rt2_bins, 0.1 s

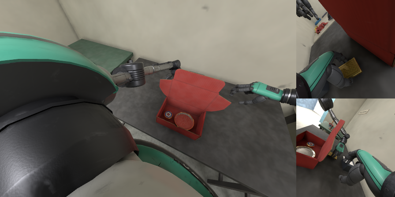R 593 -75 186, 0 42 -91, 2 91 42, 47, tips 15 16 124, 24 77 125, 6 78 125, -10 40 67, -21 39 60. L 562 195 27, 0 0 -100, -9 100 0, 53, tips 15 -13 124, 24 -80 125, 6 -81 125, -10 -40 63, -21 -39 57. Base. Head 43 53. Camera 69 50 603, 42 41 -81, 68 -74 -2

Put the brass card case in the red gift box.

0 128 128 128 128 128 128 129 128 128 128 128 128 128 128 128 128 128 128 128 128 128 128 127 130 144 128 128 128 154 128 128 128 128 128 128 128 128 128 128 128 128 128 128 128 128 128 128 128 128
